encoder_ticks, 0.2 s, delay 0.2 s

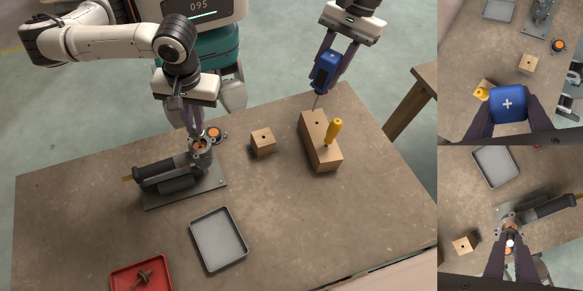R joints 116 24 -93 81 -67 101 -92, 481 -110 270, 0 0 -100, -50 -86 0, 14. L joints 124 62 -98 104 117 -84 -15, 455 233 280, 20 -35 -92, -86 -50 0, 42. Torso joints 269. Camera 884 -142 854, -50 10 -86, 30 95 -6
3373,2322,988,2967,1284,3200,1007,14,3454,2759,936,3236,3381,1088,1877,42,269

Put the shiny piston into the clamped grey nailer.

3364,2325,985,2976,1278,3190,1010,0,3455,2759,937,3236,3382,1086,1877,32,269
